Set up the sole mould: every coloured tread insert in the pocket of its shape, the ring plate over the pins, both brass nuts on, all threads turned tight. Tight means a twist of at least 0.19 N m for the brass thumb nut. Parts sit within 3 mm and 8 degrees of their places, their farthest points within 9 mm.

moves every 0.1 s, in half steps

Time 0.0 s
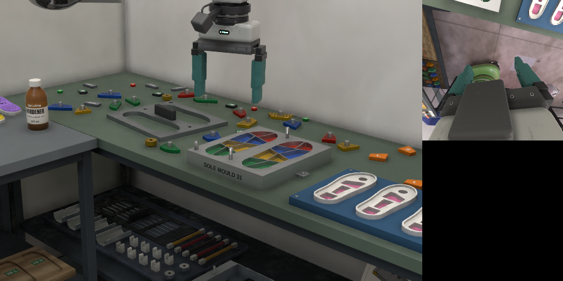C519 R509583537500600500593500464094e431535562

hold
B502499500
B506497501
B511494503
B517491505
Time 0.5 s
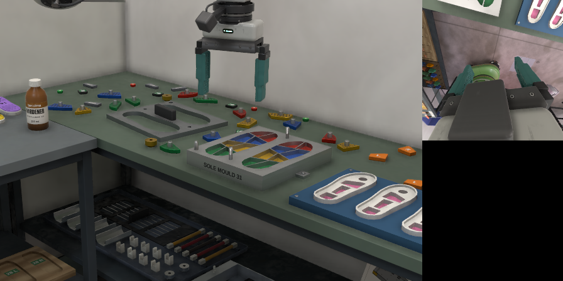C519 R511583540500600500593500464094e433535564

B522489506
B526487506
B530485507
B533483509
B536482509
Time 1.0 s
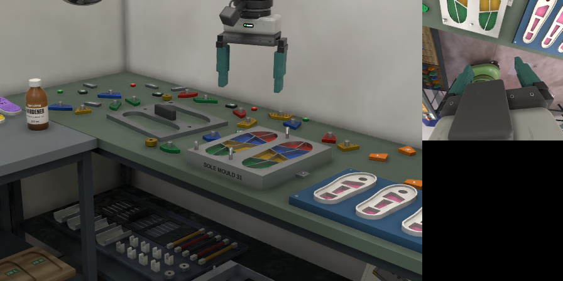C519 R521583557500600500594500467094e441535577

B537481509
R500500500 B537481510
B537481510
B536482509
B534483508
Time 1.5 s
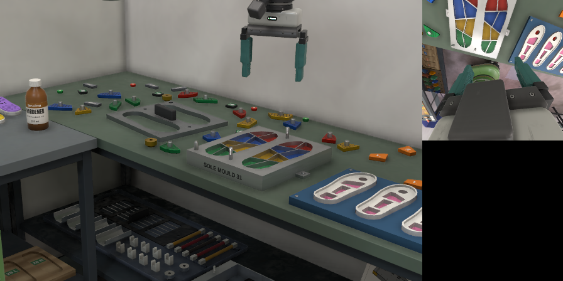C519 R533583577500600500596500471094e452535594

B530484507
B526486507
B522489506
B518491504
B512494503
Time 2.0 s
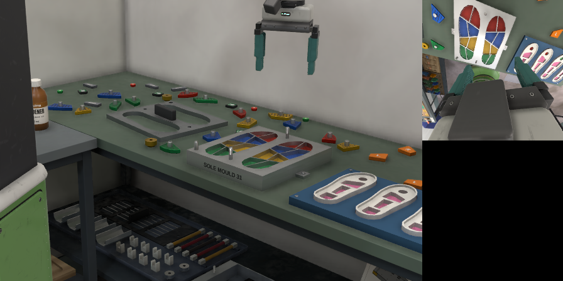C519 R540583589500600500596500473094e459535606

B506497502
hold
hold
hold
hold
R500504500
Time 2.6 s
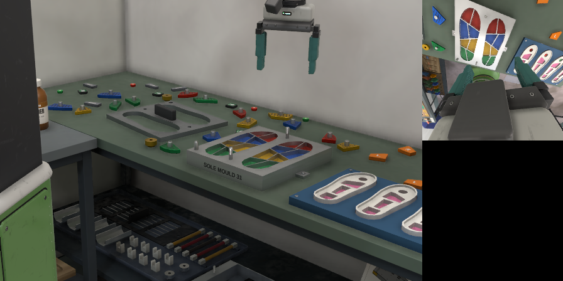C519 R540583590500600500596500473094e460535608

R500516500e500518500
R500534500e500536500
R500546500e500546500
R500550500e498546498
R500550498e498546498
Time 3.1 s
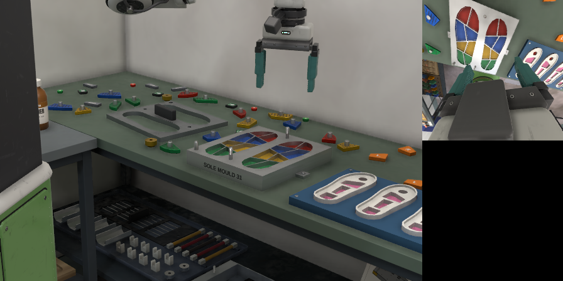C519 R540593590500600500596500473094e460544607

R500544498e500544500
R500530500e501538504
R500512500e501522504
hold
hold
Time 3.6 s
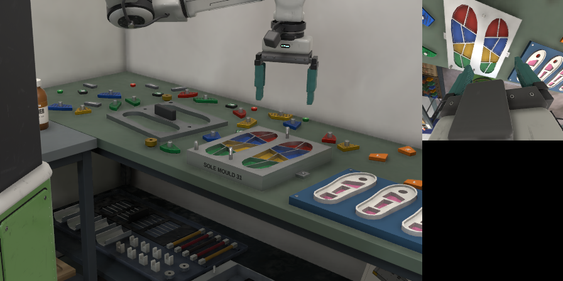C519 R540598590500600500596500473094e460551608

hold
hold
hold
R490508511500504500460
R480514523500508500460
R468522537500512500460
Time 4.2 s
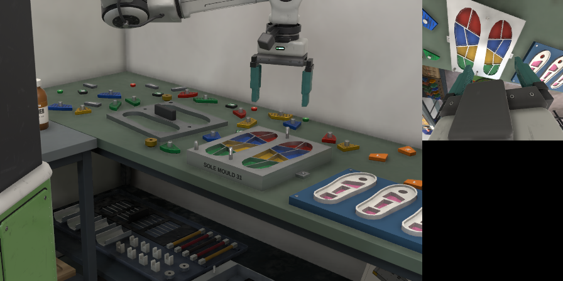C519 R537601593500600500595500469094e457551608

R458530550500516500500
R445536566500522500460
R435538577500526500464e430482505
R433534581500528500500e430478505
R433530581500526500500e437478504
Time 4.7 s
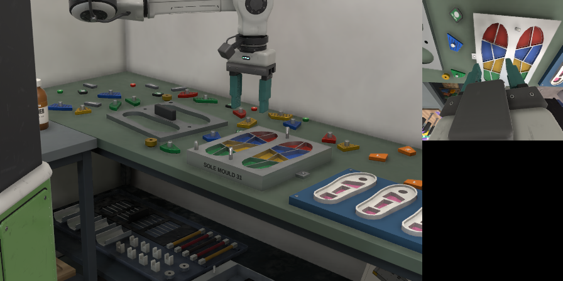C519 R522610612500600500586500449052e441548608

R433526579500526500500
R433524579500528500500
R440526572500524500500
R448530561502520500500
R463532543502516500500
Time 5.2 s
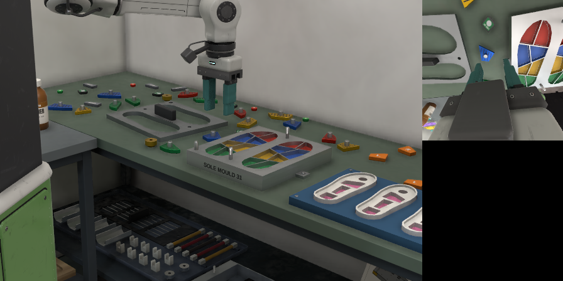C519 R506618630500600500573500432047e428544608

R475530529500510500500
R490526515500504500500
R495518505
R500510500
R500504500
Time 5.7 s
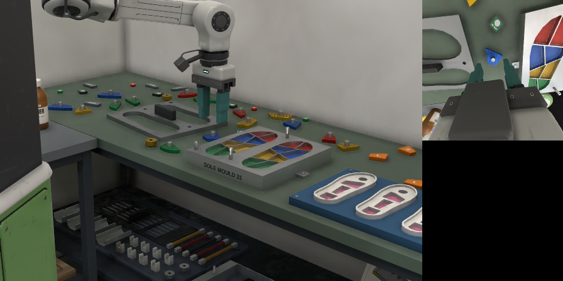C519 R504623633500600500571500430047e427546607

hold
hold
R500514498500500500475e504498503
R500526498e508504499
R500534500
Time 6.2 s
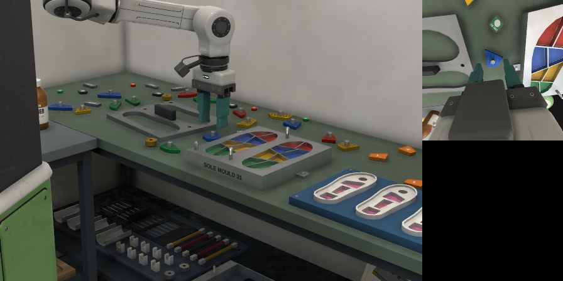C519 R504627633500600500571500430047e428546607

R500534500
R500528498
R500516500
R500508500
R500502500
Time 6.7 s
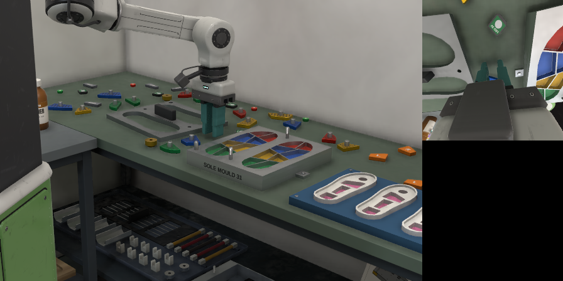C519 R504632633500600500571500430022e429549605

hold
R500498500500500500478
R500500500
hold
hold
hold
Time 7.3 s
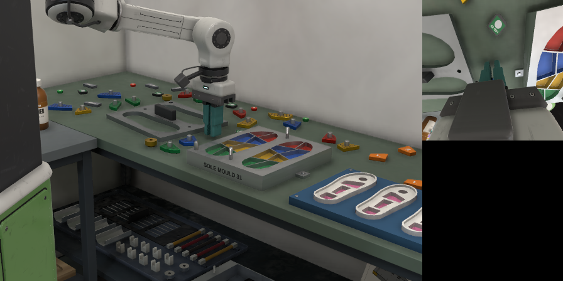C519 R504632633500600500571500430005e430549605

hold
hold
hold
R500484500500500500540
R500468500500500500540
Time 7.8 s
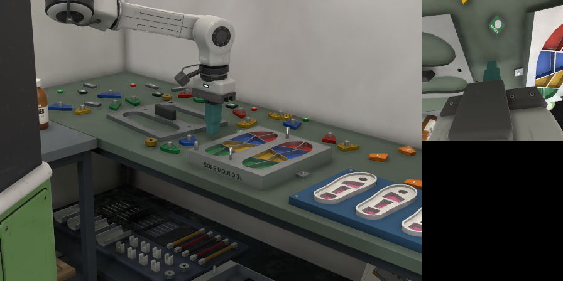C519 R504630633500600500571500430000e429549605

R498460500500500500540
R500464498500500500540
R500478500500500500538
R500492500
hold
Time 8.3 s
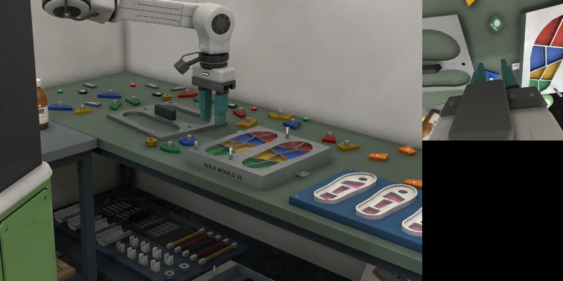C519 R504624633500600500571500430042e427546606

hold
hold
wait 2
R500490500
R498480500
R487472494
